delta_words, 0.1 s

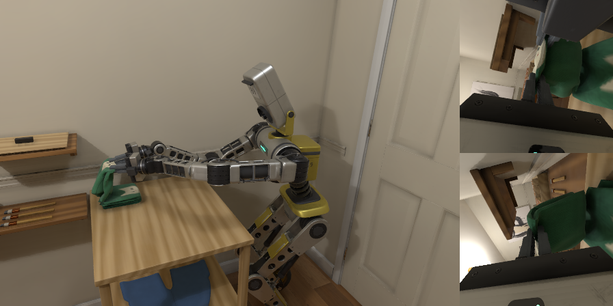R -501 535 1236, -88 16 -45, 15 99 7, 8. L -470 534 1163, -98 15 10, 16 98 7, 6. Base. Camera 1488, 1 36 93, 100 -2 0

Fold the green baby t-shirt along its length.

R right 0 tipright 1 open 1 L right 1 down 2 away 1 ccw 1 close 2 B500500500
